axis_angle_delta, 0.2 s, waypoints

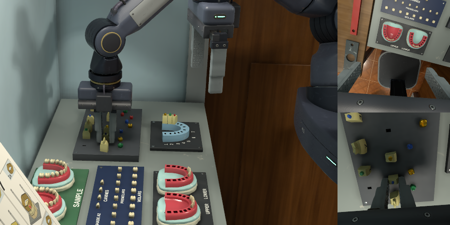R 592 -174 34, 0 0 -100, -99 17 0, 16. L 451 96 275, 0 0 -100, 0 -100 0, 110. Base. Camera 686 934 580, -19 -90 -40, -98 19 4

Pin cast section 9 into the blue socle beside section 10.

right position: -0.1 0.0 1.2; rotation: 0.09 -0.99 0.14 0.1; gripper: 1.4
left position: 0.0 0.0 0.0
base: 0.0 0.0 0.0
